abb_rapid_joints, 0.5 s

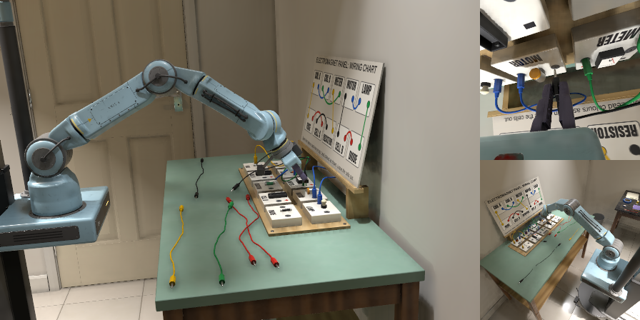R joints 1 55 -15 70 30 29 -40, 802 -100 882, 57 -2 -82, 4 100 1, 11. Torso joints 474. Base. Camera 468 -1476 1304, 11 96 -25, 99 -12 -6
MoveAbsJ [1.0,55.1,-15.0,70.1,29.6,28.9,-40.4], vmax, fine, tool0;
g_MoveTo 10.6;
Set_torso [474.2];
Set_base [0.0,0.0,0.0];

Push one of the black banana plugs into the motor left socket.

MoveAbsJ [0.9,56.2,-15.6,68.0,29.1,30.1,-39.9], vmax, fine, tool0;
g_MoveTo 0.0;
